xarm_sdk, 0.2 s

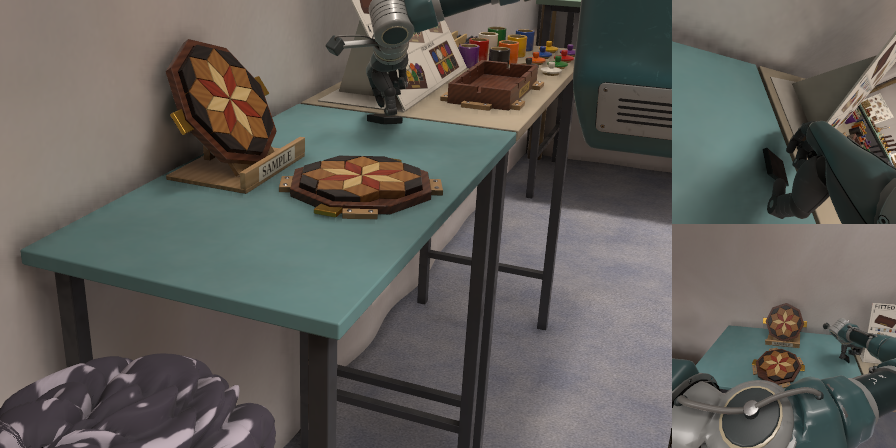R 539 -498 19, -16 -11 -98, 56 -83 0, 24, tips 16 19 107, 17 74 107, 7 43 74, -10 40 66, -21 39 60. Base. Camera -24 1041 479, 37 -85 -39, -92 -40 1
arm.set_servo_cartesian([539.3, -497.6, 19.3, 179.9, 11.2, 34.3])
arm.set_gripper_position(215)
arm.move_thumb(16.5, 19.3, 106.8)
arm.move_index(16.6, 74.1, 107.3)
arm.move_middle(6.5, 43.1, 73.9)
arm.move_ring(-9.9, 40.3, 66.2)
arm.move_little(-21.1, 38.8, 59.8)
base.move(0.0, 0.0, 0.0)

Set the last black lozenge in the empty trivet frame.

arm.set_servo_cartesian([538.6, -497.4, 15.3, 179.8, 11.2, 34.3])
arm.set_gripper_position(199)
arm.move_thumb(16.5, 21.3, 105.8)
arm.move_index(16.6, 72.1, 107.3)
arm.move_middle(6.6, 43.1, 74.0)
arm.move_ring(-10.0, 40.1, 65.4)
arm.move_little(-21.5, 38.6, 59.8)
base.move(0.0, 0.1, 0.0)
